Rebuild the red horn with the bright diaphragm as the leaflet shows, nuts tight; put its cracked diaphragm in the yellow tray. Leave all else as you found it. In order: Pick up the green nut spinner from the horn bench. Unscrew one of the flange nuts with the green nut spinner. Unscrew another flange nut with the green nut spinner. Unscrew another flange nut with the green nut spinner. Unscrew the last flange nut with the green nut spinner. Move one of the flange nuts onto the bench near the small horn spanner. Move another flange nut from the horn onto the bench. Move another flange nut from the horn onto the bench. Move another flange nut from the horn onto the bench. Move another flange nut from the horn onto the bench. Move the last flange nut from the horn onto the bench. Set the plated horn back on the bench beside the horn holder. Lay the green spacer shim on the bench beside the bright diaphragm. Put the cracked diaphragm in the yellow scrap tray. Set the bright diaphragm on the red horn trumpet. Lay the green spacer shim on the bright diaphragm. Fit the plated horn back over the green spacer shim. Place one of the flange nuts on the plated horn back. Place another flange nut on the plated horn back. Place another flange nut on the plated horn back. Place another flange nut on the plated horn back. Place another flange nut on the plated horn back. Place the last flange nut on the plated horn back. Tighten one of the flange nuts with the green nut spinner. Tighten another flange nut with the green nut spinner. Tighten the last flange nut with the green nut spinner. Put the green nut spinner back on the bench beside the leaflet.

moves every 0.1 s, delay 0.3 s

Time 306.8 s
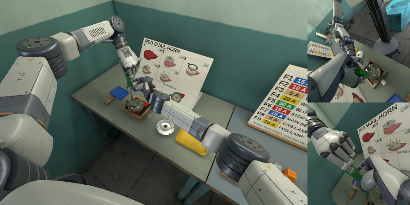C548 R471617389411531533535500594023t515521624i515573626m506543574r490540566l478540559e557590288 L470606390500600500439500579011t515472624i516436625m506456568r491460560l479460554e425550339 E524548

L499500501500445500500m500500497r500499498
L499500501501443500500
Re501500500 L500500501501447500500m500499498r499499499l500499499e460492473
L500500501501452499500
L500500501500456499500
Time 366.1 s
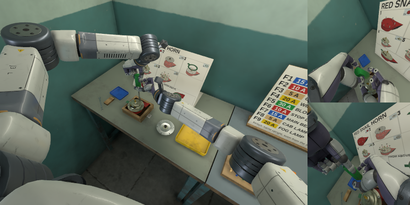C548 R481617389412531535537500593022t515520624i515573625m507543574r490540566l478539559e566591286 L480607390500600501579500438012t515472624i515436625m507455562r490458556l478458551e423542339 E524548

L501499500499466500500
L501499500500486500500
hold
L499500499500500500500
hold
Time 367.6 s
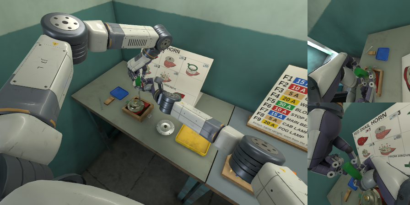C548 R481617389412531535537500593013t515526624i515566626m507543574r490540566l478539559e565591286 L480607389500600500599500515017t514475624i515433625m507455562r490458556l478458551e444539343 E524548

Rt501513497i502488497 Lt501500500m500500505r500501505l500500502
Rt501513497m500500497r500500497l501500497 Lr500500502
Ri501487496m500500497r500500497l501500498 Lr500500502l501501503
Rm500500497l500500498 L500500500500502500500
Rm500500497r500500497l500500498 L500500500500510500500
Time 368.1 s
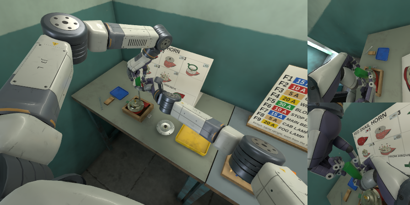C548 R481617389412531535537500593011t515528624i516564625m507544571r490540563l479539557e565591286 L480607389500600500599500515024t515480624i515427625m507457573r490460565l478460557e444539343 E524548

L500500500500520500500
Rm500500497r500501497l500501498 L500500501500536500500e480488496
R501500499 L500499501500549500500
Rm500500497l500501498 L500499500500556500500
R501500499m500501498r499501498 L500500499500556500500e458491488
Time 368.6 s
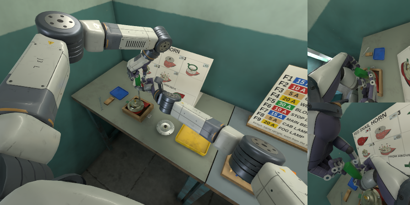C548 R481617389412531535537500593011t515528624i515564625m507544567r490540559l479540554e565591286 L480607389500600500600500495024t515480624i515426625m507457574r490460566l479461560e442538342 E524548

L501500500500556500500
L501500500500556500500e453498482
Rm500501499r500502499l500501499 L501500500500557500500
L500500500500555499500e455505478
L500500500500552499500
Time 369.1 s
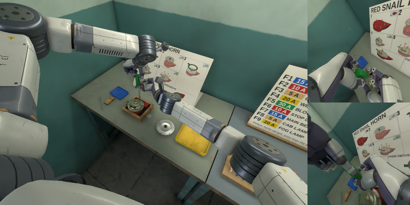C547 R482617389412531535537500593011t515528624i515564625m507545563r490542556l478541551e566591286 L481606390500600500551500414024t515480624i515426625m507457574r490460566l479461560e423532337 E524548

L500500500500548499500
L500501500499544500500
L500500501499539500500
L500500502500535499500
L500500502500534499500
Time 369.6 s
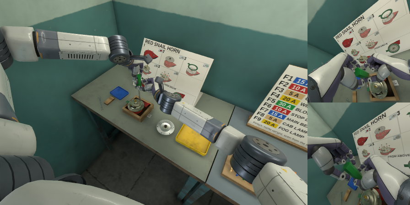C547 R482617389412531535537500593012t515528624i515564625m507545562r490543555l478542551e566591286 L481606389499600500461500408024t515480624i515426625m507457574r490460566l479461560e403535327 E524548

L499500501500535500500e499517502
L500500500500536500500e502522504
L500500500500537499500e506527507
L500500500500542500500e514527512
L500500500500548500500
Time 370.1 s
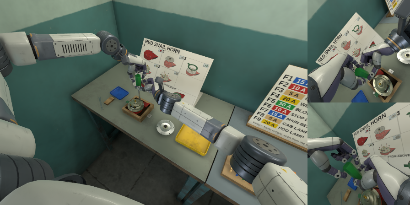C547 R482617389412531535537500593012t515528624i515564625m507545562r490543555l478542551e566591286 L481606390499600500414499449024t515480624i515426625m507457574r490460566l479461560e399540326 E524548

L501501499500553500500
L501500500500556500500
L500500500500557500500e557503526
L500500500500556500500
L500499500500539500500e544495513
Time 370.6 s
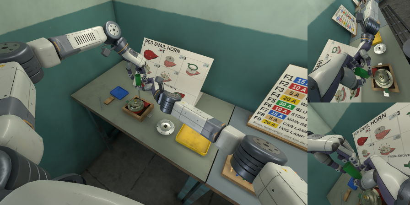C548 R482616389412531535537500593012t515528624i515564625m507545562r490543555l478542551e566591286 L481606389500600500404500527024t515480624i515426625m507457574r490460566l479461560e409551333 E524548

L500499500500518501500
hold
hold
hold
hold
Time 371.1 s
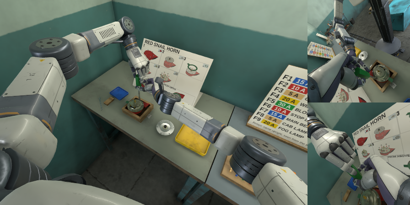C548 R482617389412531535537500593012t515528624i515564625m507545562r490543555l478542551e565591286 L481607389501600500441501580024t515480624i515426625m507457574r490460566l479461560e431552341 E524548

hold
hold
R500501500 L500500499
hold
hold
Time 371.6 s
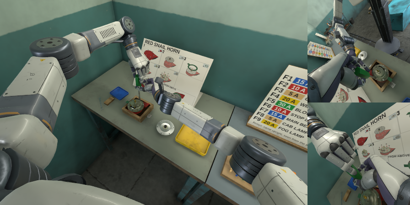C548 R482617389412531535537500593012t515528624i515564625m507545562r490543555l478542551e566591286 L481607389500600500440500580024t515480624i515426625m507457574r490460566l479461560e432552341 E524548

hold
Rt500508498i501493498 Lt500495500i500505500
Rt500501500i500499500
Rt500498500i500502500 Lt500495500i500505500
Rt500496500i500504500 Lt500496500i500505500
Rt500493500i500508500m500500502r500499501l500499501 Lt500496500i500505500
Rm500499505r500499502l501497503 Lt500496500i500505500
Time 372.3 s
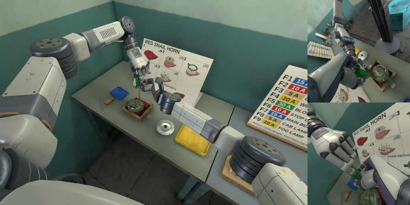C547 R482617389412531535537500593012t515527624i515564625m507545562r490543555l478542551e566591286 L481607389500600500440500580018t515477624i515430625m507457574r490460566l479461560e431552341 E524548

Rt500497500m500499506r500498506l500499504 Lt500498500i500503500
Rm499500506r500499504l500499503 Lt500496499i501505499
Rm499500506r500497504l501499505 Lt500491497i501509497m500500497r500500497l500500498
Rm500499505r500499505l501499504 Lt501487496i502513496
Rl501500504 Lm500500497r500500497l501500497
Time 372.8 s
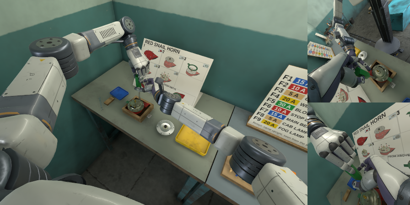C548 R482617389412531535537500593023t515520624i515573626m507544567r490542558l478540553e566591286 L481607389500600500440500580012t515473625i515435626m507457574r490460566l479461560e431552341 E524548

Rr500501503l500500502 Lt501487497m500500497r500500497l501499497
Rm500500501 Lm500500497r500500497
Rr500500501 Lm500500497r500500497l500500498
L500500501500496500500m500500497r500500497l500500498
L500500501500487500500
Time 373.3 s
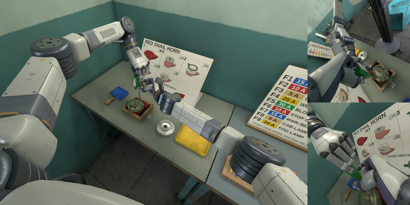C548 R482617389412531535537500593023t515520624i515573626m507543573r490540565l479539559e566591286 L481607389500600500440500580011t515472624i516436625m507456570r490460562l479461556e431552341 E524548

L499500501500475500500m500500497r500499497l500499498
L499500500500460500500e456499486
L499500501501448500500
L499500500501444500500t502487497m500499498r500499499l500499499e446492476
L499500500500445499500
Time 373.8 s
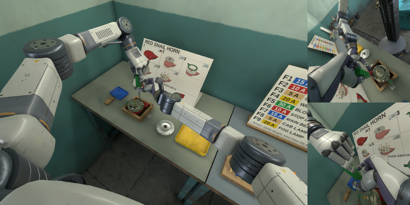C548 R482617389412531535537500593023t515520624i515573626m507543574r490540566l478539559e565591286 L481607389500600500427500569011t515472624i516436625m507456566r490460558l479460553e426552340 E524548

L500500500500450499500e465488478
L501500501500455499500r499499499l500499499
L501500501501459500500e485484488
L500500500501461500500
R500500501 L499500500500463500500
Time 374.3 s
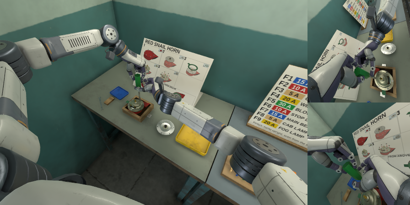C547 R482617389412531535537500593023t515520624i515573626m507543574r490540566l478539559e566591286 L481607390499600499401499483011t515472624i516436625m507455563r490459557l478459551e403548329 E524548

L499501500500462499500
L499501501500460500500e503502503
L500500501500459500500
L500500501500454500500
L500500501500448500500
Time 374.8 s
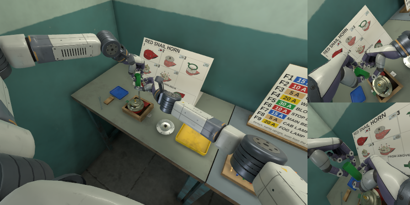C548 R482616389412531535537500593023t515520624i515573626m507543574r490540566l478539559e566590287 L480606390500600500435500424011t515472624i516436625m507455563r490458556l478458551e398541325 E524548

R500500501 L500500501501444500500e536495522
L500500501500443500500
L499500500500442501500
L500500500499442501500e551499521
L500500499499442501500
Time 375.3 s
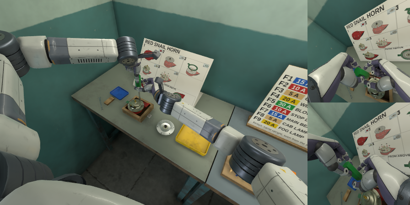C548 R481617389412531535537500593023t515520624i515573626m507543574r490540566l478539559e566591286 L480607390501600500513500401011t515472624i516436625m507455563r490458556l478458551e408542331 E524548

L500500499499442501500e549501514
L500501498499442501500e547491509
L500500499500443500500e547482506
L501500499500459500500
L501500500500481500500
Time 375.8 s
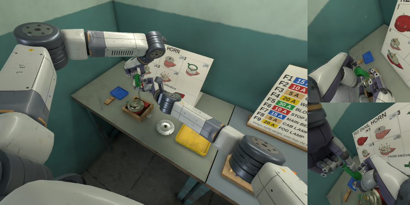C548 R481617389412531535537500593023t515520624i515573626m507543574r490540566l478539559e565591286 L480606390500600500591500459011t515472624i516436625m507455563r490458556l478458551e431543341 E524548

hold
hold
hold
Rt500505500i500494500 Lt502491498i501508498r500499500
Lt500498500i500502500r500499500
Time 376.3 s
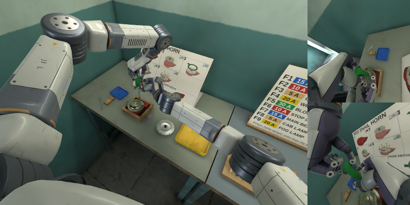C548 R481617389412531535537500593023t515520624i515573626m507543574r490540566l478539559e565591286 L480606389500600500599500515011t515472624i516436625m507455563r490458556l478458551e444539343 E524548

R501500500t500505500i500494500 Lt500502500i500498500r500501500
Rt500504500i500494500 Lt500503500i500496500r500501500
Rt500504500i500494500 Lt500506500i500494500m500500501r500501501l500501501
Rt499505500i500494500 Lt500507500i500492500m500501505r500501504l500502503
Rt500503499i501496499 Lt500505500i500495500m500502507l501502504
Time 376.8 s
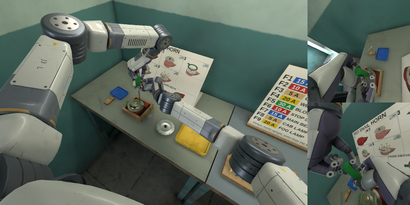C548 R481617389412531535537500593015t515525624i515568626m507543574r490540566l478539559e565591286 L480606390500600500599500515013t515473625i515435626m507455563r490458556l478458551e444539343 E524548

Rt500508498i501492497m500500498r500500498l501501499 Lm500501507r500501506l501502506
Rt501513496i502487495m500500497r500500497l501500497 Lm499500506
Rt501514496m500500497l501500497 Lr500501503l500500503
Ri502487496m500500497r500500497l501500497 Lr500500502l500500502
Rm500500497r500500497 Lm500500501r500500502
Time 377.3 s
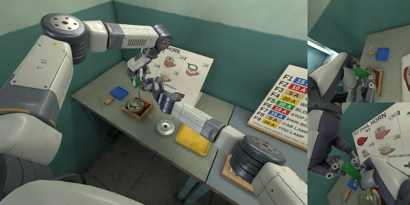C548 R482617389412531535537500593012t515526625i515564626m507543574r490540566l478539559e566591286 L480606390500600500599500515023t515480625i515427626m507457569r490460560l478460554e444539343 E524548

Rm500500497r500500497l500500498 L500500500500503500500
Rm500500497r500500497l500500498 L500500500500511500500r500500502l501500501
L500500500500523500500e487490497
Rm500500497r500501497l500501498 L500500500500539500500
R500500499 L500499500500551500500
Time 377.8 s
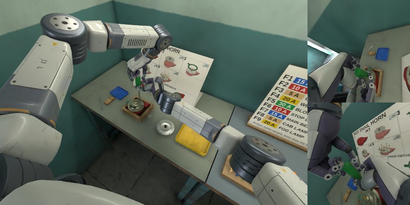C548 R482617389412531535537500593011t515527624i515563625m507544569r490540561l479539555e566591286 L480607390500600500599500514024t515481625i516426626m506457574r490460565l478461559e444539343 E524548

Rm500500497 L500499500500556500500e461488490
R500500499r499501499l500501499 L501500500500556500500
L501500500500557500500e454494484
Rm500501499r500501499l500501499 L501500499500556500500
L501500499500556500500
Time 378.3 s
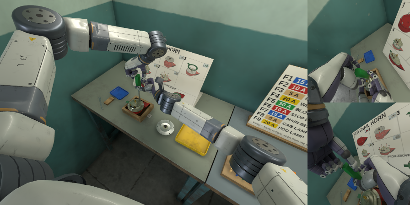C547 R482617389412531535537500593011t515527624i515563625m507544565r491541557l479540552e566591286 L480606390500600500584500446024t515481625i516426626m506457574r490460566l479461560e431534340 E524548

L500500500500555500500e458505479
Rr499502499 L500500501500552499500
L500500500499548499500
L500500500499542499500
L500500501500538499500
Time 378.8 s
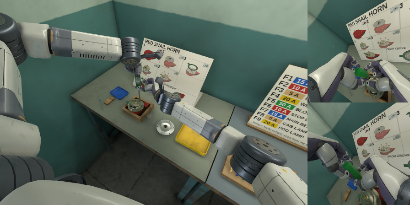C547 R482617389412531535537500593011t515527624i515563625m507545563r490542556l478541551e566591286 L481606390499600500500500400024t515481625i516426626m506457574r490460566l479461560e408534331 E524548

L500500501500535499500
L500500502500535500500
L500500501500536500500e500519503
L500500500500536500500e503525505
L499501500500539500500e508530509
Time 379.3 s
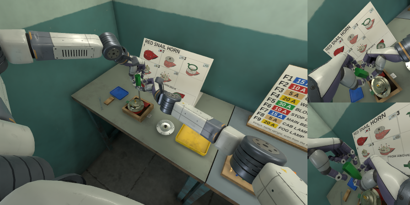C548 R482617389412531535537500593011t515527624i515563625m507545563r490543556l478541551e566591286 L481606389500600500432500426024t515481625i516426626m506457574r490460566l479461560e399537325 E524548

L500500500500545500500
L500500500500550499500
L501500500500554499500
L501500500500556500500
L501500500500557500500
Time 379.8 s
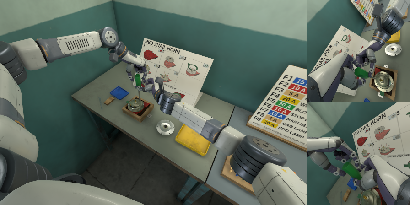C547 R482617389412531535537500593011t515527624i515563625m507545563r490543556l478541551e566591286 L481607389499600500401499486024t515481625i516426626m506457574r490460566l479461560e403549329 E524548

L501500500500552500500e557496519
L500499500500533501500
hold
L498499500
hold
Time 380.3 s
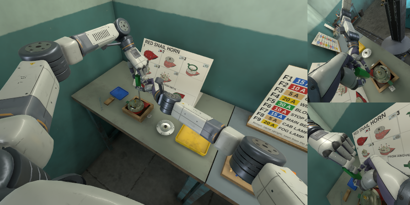C548 R482617389412531535537500593011t515527624i515563625m507545563r490543556l478541551e566591286 L481607389501600499432501573024t515481625i516426626m506457574r490460566l479461560e428553340 E524548

hold
hold
Rt501509498i501491498 Lt500494500i500505500
Rt500503500i500497500
Rt500499500i500501500 Li500505500
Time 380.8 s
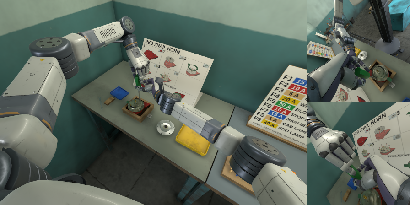C548 R482617389412531535537500593011t515527624i515563625m507545563r490543556l478541551e566591286 L481607389500600500440500580024t515481625i516426626m506457574r490460566l479461560e432551341 E524548

Rt500497500i500503500 Lt500495500i500505500
R500500500t500495500i500506500m500500501 Lt500496500i500505500
Rt500493500i500508500m500501504r500499502l501498503 Lt500495500i500505500
Rt500496500m500500506r500498506l501498506 Lt500499500i500502500
Rt500499500i500503500m499500506r500499504 Lt500494498i500506498r500499499l500500499
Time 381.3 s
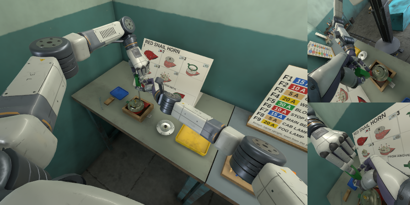C547 R482617389412531535537500593014t515525624i515565626m507545563r490543556l478541551e566591286 L481607389500600500440500580015t515474625i516432626m506457574r490460566l479461560e432551341 E524548

Rm499499505r500499506l500500502 Lt501490497i501511497m500500497r500500497l500500497
Rm500499505r500499505l500500502 Lt501487496i502513496
Rm500499504r500498503 Lm500500497r500500497l501500497
Rm500500502r500500502l501499502 Lt501487496i502513496m500500497r500500497l501499497
Rm500500501r500500501l500500502 Lt501487497i501513496m500500497r500500497
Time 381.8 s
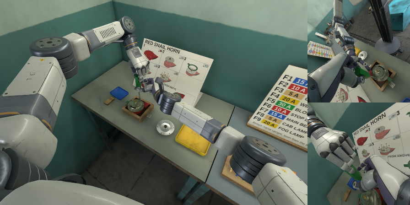C548 R482617389412531535537500593023t515521624i515573626m506545570r490541561l479539556e566591286 L481607389500600500440500580011t515472624i515435625m506457573r490460565l479461559e432551341 E524548

Lm500500497r500500497l500500498
Rl500500501 L500500500500498500500m500500497r500500497l500500498
L500500500500490500500
L500500500500478500500m500500497r500499498l500499498
L499500501500463500500
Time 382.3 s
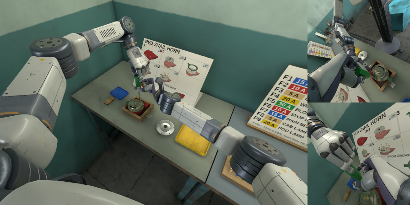C548 R482617389412531535537500593022t515521624i515573626m506544574r490540566l478539559e566591286 L481607389500600500440500580010t515472624i515436625m506457568r490460560l479460554e432551341 E524548

L499500501501450500500e447497480
L499500501501444500500m500499498r500499499l500499499
L499500501500445499500e452491475
R500500500 L500500501500449499500
L500500500501455499500m500499500r499499499e474485482
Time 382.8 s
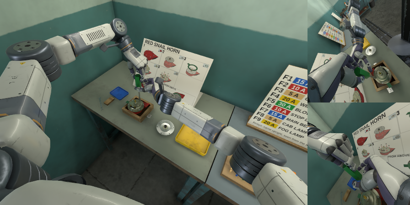C548 R482617389412531535537500593022t515521624i515573626m506544574r490540566l478539560e566591286 L481607390499600500409499542010t515472624i515436625m506457564r490459558l478459552e417552336 E524548

R500500501 L500501500501458499500
L499500500500461499500
L500500500500462500500
L500501500500462500500
L500501501500461500500
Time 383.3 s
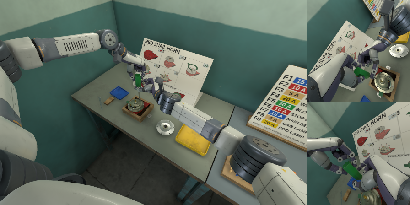C547 R482617389412531535537500593022t515521624i515573626m506544574r490540566l478539560e566591286 L480606390499600500409500458011t515472624i515436625m506455563r490458556l478458551e399545326 E524548

L500500501500460500500
L499500501500455500500
L499500501500449500500
L500500501500445500500
R500500501 L500500500500443500500
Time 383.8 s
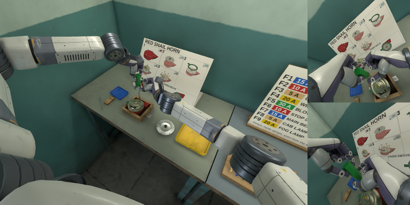C547 R482617389412531535537500593022t515521624i515573626m506544574r490540566l478539560e566591287 L480606390500600500456499410011t515472624i515436625m506455563r490458556l478458551e399542326 E524548

L500500500500442501500
R499500500 L500500500500442501500e548501521
L500500499500442501500
L500500498499442501500e548499514
L501501498499443501500e548491510
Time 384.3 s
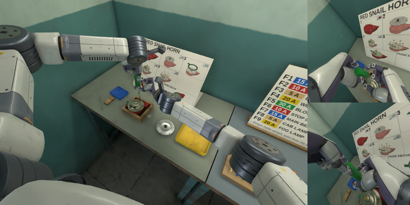C548 R481617389412531535537500593022t515521624i515573626m506544574r490540566l478539560e566591287 L480606390501600500548500412011t515472624i515436625m506455563r490458556l478458551e415542336 E524548

L501500499499443500500e549482507
L501500499499455500500
L500499500500477500500e518496502
hold
R499500500 L499500500500499500500
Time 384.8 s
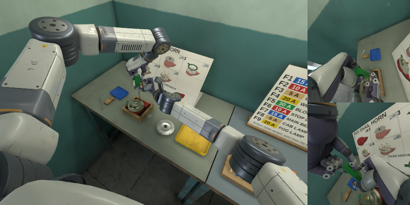C547 R481617389412531535537500593022t515521624i515573626m506544574r490540566l478539560e565591286 L480607389500600500600500494011t515472624i515436625m506455563r490458556l478458551e440539342 E524548

hold
hold
Rt500505500i500494500 Lt501490498i501509498r500499500
Lt500497499i500503499
Rt500505500i500494500 Lt500501500i500499500r500501500
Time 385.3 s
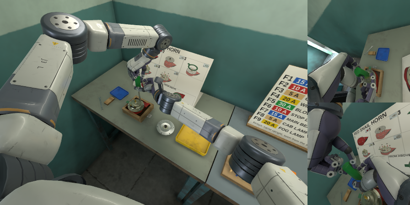C547 R481617389412531535537500593022t515521624i515573626m506544574r490540566l478539560e565591286 L480607389500600500599500516011t515472624i515436625m506455563r490458556l478458551e444538343 E524548

R501500500t500504500i500493500 Lt500503500i500497500r500501500
R501500500t500504500i500493500 L500500500t500505500i500495500
Rt500499500i501493500 Lt500508500i500492500m500502503r500500503l501502502
Rt500504499i501495498 Li500494500m500501506r500501504l501502505
Rt500510498i501491497m500500498r500500498l501501498 Lt501503500m500500506r500501507l501502505
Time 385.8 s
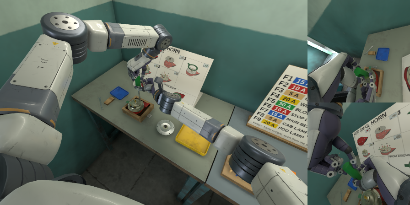C547 R481617389412531535537500593014t515526625i515566626m506544574r490540566l478539560e565591286 L480607389500600500599500515014t514474624i515434625m506455563r490458556l478458551e444538343 E524548

Rt501517496i501489496m500500497r500500497 Lm500500506l500501502
Rm500500497l501501497 Lm500500506r500500504l500500502
Ri502487496m500500497r500500497 Lr500500502l500500502
Rm500500497r500500497l501500498 Lr500500502
Rm500500497l500500498 L500500500500502500500l500500502
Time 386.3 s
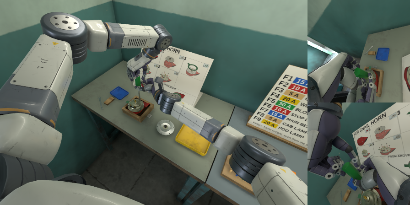C548 R481617389412531535537500593012t515526625i515563626m506544572r490540564l479540558e566591286 L480607389500600500599500515024t515481624i515426625m506456570r490460563l479461556e444538343 E524548

Rm500500497r500500497l500500498 L500500500500510500500
L500500500500521500500
Rm500500497r500501497l500501498 L500500500500536500500l501500501
R501500499 L501500500500549500500e470486493
Rm500500497r500501498l500501498 L501500500500555500500
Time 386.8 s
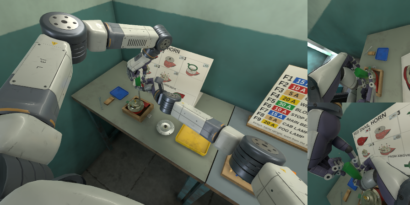C548 R481617389412531535537500593011t515527625i515563626m507544568r490540560l479540555e565591286 L480607389500600500600500510024t515480624i515426625m506456574r490460566l478461559e443538342 E524548

R501500499 L501499500500557500500
L500500500500556500500e454494485
Rm500501499r500501499l500501499 L501500500500556500500
L501500500500557499500
L501500500500556499500e454507478
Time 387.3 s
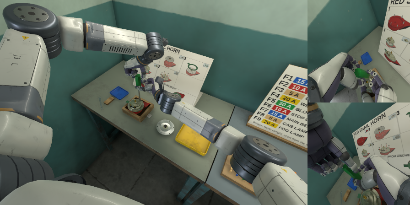C547 R482617389412531535537500593011t515527625i515563626m507544564r490541557l478541552e566591286 L480606390500600500574500433024t515480624i515426625m506456574r490460566l479461560e427533339 E524548

L500500500500552499500
L500500500500548500500
L500500501500543500500e481505488
L500500501499539499500
L500500502499535499500
